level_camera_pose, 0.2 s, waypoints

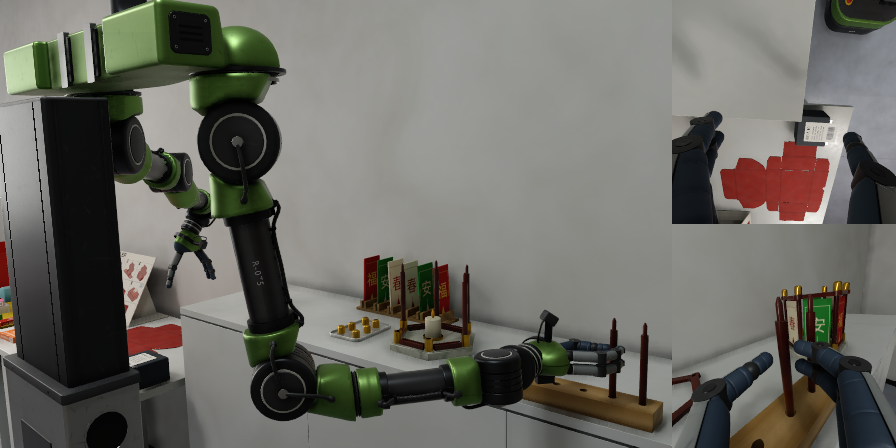R 465 394 1066, 100 0 8, 8 0 -100, 22, tips 0 -21 145, 12 19 147, -12 19 147. L -463 423 1909, 0 100 0, -71 0 -71, 126, tips 0 75 145, 12 -74 147, -12 -74 147. Base. Camera 509, 0 14 99, 100 3 0
R616599516600500508508500400022t500500500i500500500m500500500 L384606727500600500429500429126t500500500i500500500m500500500 B500500500

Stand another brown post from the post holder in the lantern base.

R616599516600500508508500400014t500504500i500495500m500495500
